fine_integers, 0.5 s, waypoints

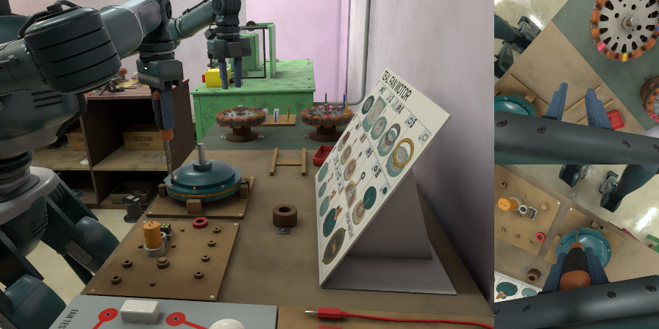R 333 -3 187, 0 0 -100, -68 74 0, 29. L 407 349 196, 0 0 -100, 82 58 0, 30. Base. Camera 616 -746 386, -15 92 -36, 99 14 -5
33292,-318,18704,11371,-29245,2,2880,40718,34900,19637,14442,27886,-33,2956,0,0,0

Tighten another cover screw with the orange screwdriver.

33343,-360,18441,1916,-31326,24,0,40762,34988,19647,14416,27909,-6,2956,6,-3,4
